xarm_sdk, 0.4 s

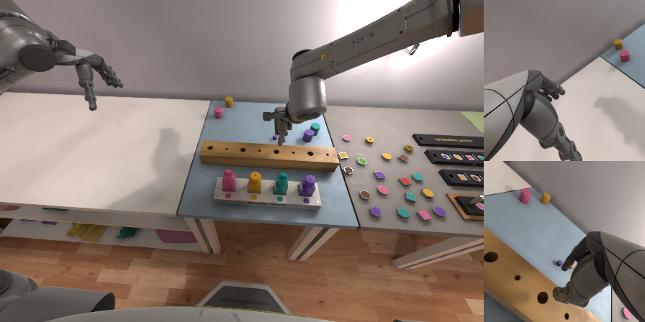R 619 -82 92, -1 -1 -100, 99 11 -1, 19, tips 14 26 134, 17 76 135, 7 47 80, -11 43 71. L 609 441 234, 0 0 -100, -100 0 0, 104, tips 9 10 133, 25 -112 135, 6 -113 135, -11 -113 131. Base. Camera 132 8 538, 64 5 -77, 7 -100 0
right.set_servo_cartesian([618.5, -82.4, 92.2, -179.3, 0.3, 96.5])
right.set_gripper_position(159)
right.move_thumb(14.5, 25.7, 134.3)
right.move_index(16.8, 75.8, 135.1)
right.move_middle(6.5, 46.6, 80.0)
right.move_ring(-10.6, 43.2, 71.2)
left.set_servo_cartesian([608.7, 440.7, 234.3, 179.9, -0.1, -90.0])
left.set_gripper_position(850)
left.move_thumb(8.8, 9.9, 133.1)
left.move_index(24.9, -112.5, 134.8)
left.move_middle(6.5, -112.6, 135.3)
left.move_ring(-11.4, -113.2, 131.3)
base.move(0.0, 0.0, 0.0)

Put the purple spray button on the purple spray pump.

right.set_servo_cartesian([694.3, -82.3, 48.6, -180.1, 0.2, 95.9])
right.set_gripper_position(158)
right.move_thumb(14.7, 25.2, 134.9)
right.move_index(16.6, 75.4, 135.1)
right.move_middle(6.2, 46.9, 79.8)
right.move_ring(-10.6, 43.2, 71.3)
left.set_servo_cartesian([608.4, 440.6, 234.3, 179.9, 0.0, -90.0])
base.move(0.1, 0.1, 0.0)
